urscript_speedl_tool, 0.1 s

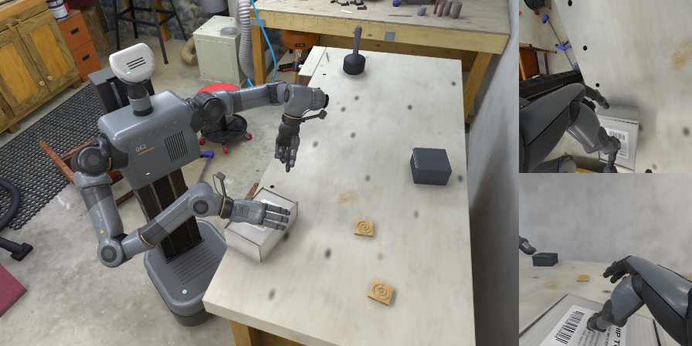R -15 863 710, 59 73 34, 76 -36 -53, 81, tips 18 -1 124, 28 97 125, 6 97 124, -17 97 121. L 43 818 875, -12 56 -82, 26 -78 -57, 39, tips 17 -9 124, 27 -84 125, 6 -44 75, -13 -40 67. Base. Camera 984, -4 70 72, 100 6 0

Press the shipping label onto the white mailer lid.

speedl(in_tool([-0.035, -0.023, 0.062, 0.00, 0.00, 0.00]), a=5) # right
rq_move(35) # right
set_thumb([0.000, 0.000, 0.000]) # right
set_index([0.000, 0.000, 0.000]) # right
set_middle([0.000, 0.000, 0.000]) # right
set_ring([0.000, 0.000, 0.000]) # right
speedl(in_tool([0.000, 0.000, 0.000, 0.00, 0.00, 0.00]), a=5) # left
rq_move(152) # left
set_thumb([0.000, 0.000, 0.000]) # left
set_index([0.000, 0.000, 0.000]) # left
set_middle([0.000, 0.000, 0.000]) # left
set_ring([0.000, 0.000, 0.000]) # left
set_base([0.000, 0.000, 0.00])
